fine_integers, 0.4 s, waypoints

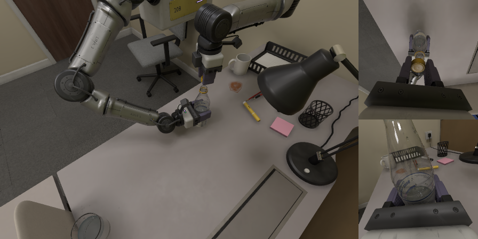R 397 -185 96, 29 96 0, 96 -29 1, 59. L 390 -189 261, 0 1 -100, 91 -41 -1, 31. Camera 689 -540 633, -47 36 -80, 64 77 -3
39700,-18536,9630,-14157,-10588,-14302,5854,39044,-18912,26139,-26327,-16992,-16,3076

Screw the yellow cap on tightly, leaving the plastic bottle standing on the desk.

39551,-18001,8894,-13829,-10839,-13981,5267,39246,-19081,23965,-26341,-17119,30,2480
